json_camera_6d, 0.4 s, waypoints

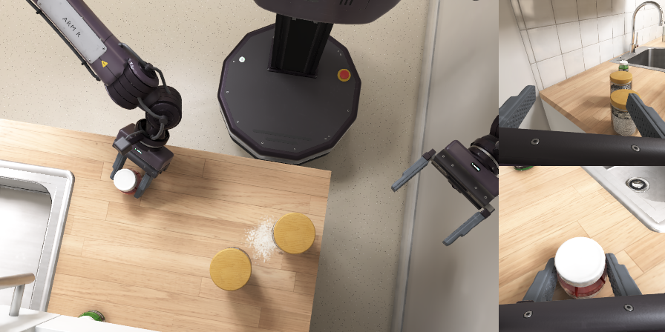R -259 36 1049, -46 70 54, -80 -59 9, 55. L 292 76 827, -77 64 -1, -61 -72 32, 110. Camera 1981, -1 -14 -99
{"right": {"position": [-0.259, 0.036, 1.049], "rotation": [-0.380, 0.389, -0.839, -0.801, -0.593, 0.087], "gripper": 0.055}, "left": {"position": [0.292, 0.076, 0.827], "rotation": [-0.197, -0.256, -0.947, -0.611, -0.723, 0.322], "gripper": 0.110}}

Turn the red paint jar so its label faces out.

{"right": {"position": [-0.259, 0.036, 1.052], "rotation": [-0.379, 0.392, -0.838, -0.804, -0.588, 0.089], "gripper": 0.088}, "left": {"position": [0.292, 0.076, 0.826], "rotation": [-0.196, -0.257, -0.946, -0.611, -0.723, 0.323], "gripper": 0.110}}
